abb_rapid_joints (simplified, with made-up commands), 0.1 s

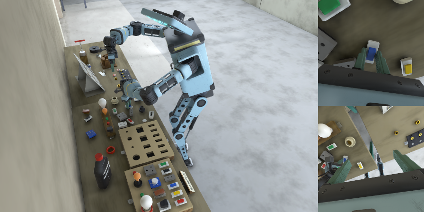R joints 115 16 -94 72 -82 91 -124, 558 -78 267, 1 0 -100, 0 -100 0, 110. L joints 84 30 -91 94 70 -79 38, 463 132 29, 0 0 -100, -46 -89 0, 25. Torso joints 479. Base. Camera 368 1680 1258, -7 -77 -63, -99 11 -2
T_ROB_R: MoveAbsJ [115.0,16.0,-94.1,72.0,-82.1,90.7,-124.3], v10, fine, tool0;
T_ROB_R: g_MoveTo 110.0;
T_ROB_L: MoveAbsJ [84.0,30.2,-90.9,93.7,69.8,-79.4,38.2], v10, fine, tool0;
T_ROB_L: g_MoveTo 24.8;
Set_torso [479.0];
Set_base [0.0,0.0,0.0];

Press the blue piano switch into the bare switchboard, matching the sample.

T_ROB_L: g_MoveTo 0.0;
